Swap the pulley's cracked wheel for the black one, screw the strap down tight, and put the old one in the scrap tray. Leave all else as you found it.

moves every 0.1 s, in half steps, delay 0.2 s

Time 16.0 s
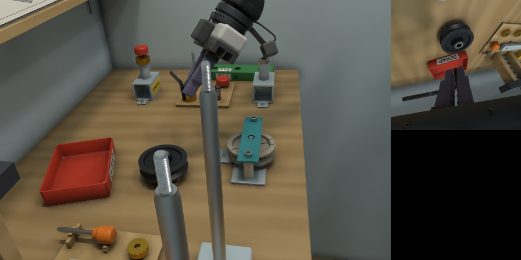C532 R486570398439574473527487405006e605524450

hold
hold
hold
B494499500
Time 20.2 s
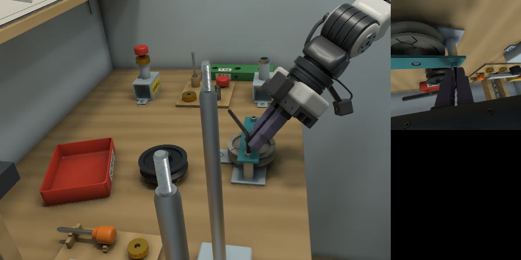C532 R512588381434573482526500404006e628532437

R503500499500490500500
R503502499500504500500
R502502501500518500500
R500502500500526500500
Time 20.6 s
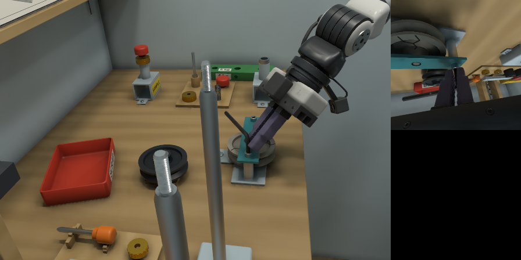C532 R512589381435573476534500406006e629530437

R499502502500524500500e492520499
R498502499
R498502499500498500500
R500504500500488500500
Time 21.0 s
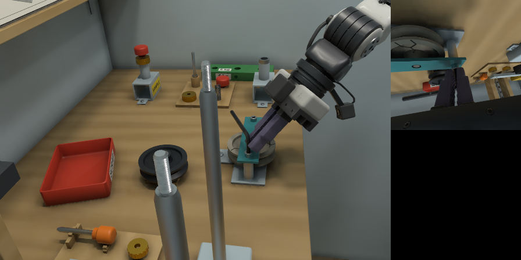C532 R512589381432572486520500402006e628534437

R499504502500482500500
hold
R499502502
R499500502500500500500
